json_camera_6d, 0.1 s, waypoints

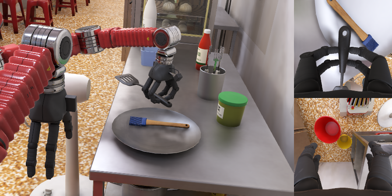R -206 114 736, -9 90 42, 5 -42 91, 126, tips 18 -74 147, 18 74 147, -18 74 147, -18 -74 147. L 44 9 1224, -9 89 45, -81 19 -56, 20, tips 18 19 130, 18 -17 130, -18 -16 130, -18 17 130. Camera 1331, 9 -90 -42
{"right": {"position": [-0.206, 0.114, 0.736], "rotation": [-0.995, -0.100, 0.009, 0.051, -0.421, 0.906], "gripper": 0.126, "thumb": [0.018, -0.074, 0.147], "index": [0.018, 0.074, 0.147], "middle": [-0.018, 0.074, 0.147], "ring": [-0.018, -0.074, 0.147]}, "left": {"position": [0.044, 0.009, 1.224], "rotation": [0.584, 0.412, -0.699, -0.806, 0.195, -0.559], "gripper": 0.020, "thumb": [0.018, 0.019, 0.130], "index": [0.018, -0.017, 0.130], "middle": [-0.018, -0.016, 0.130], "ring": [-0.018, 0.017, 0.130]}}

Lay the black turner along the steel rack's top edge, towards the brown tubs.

{"right": {"position": [-0.206, 0.114, 0.736], "rotation": [-0.995, -0.102, 0.010, 0.052, -0.418, 0.907], "gripper": 0.126, "thumb": [0.018, -0.074, 0.147], "index": [0.018, 0.074, 0.147], "middle": [-0.018, 0.074, 0.147], "ring": [-0.018, -0.074, 0.147]}, "left": {"position": [0.025, -0.007, 1.254], "rotation": [0.373, 0.458, -0.807, -0.923, 0.092, -0.375], "gripper": 0.005, "thumb": [0.018, 0.016, 0.128], "index": [0.018, -0.010, 0.127], "middle": [-0.018, -0.010, 0.126], "ring": [-0.018, 0.008, 0.126]}}
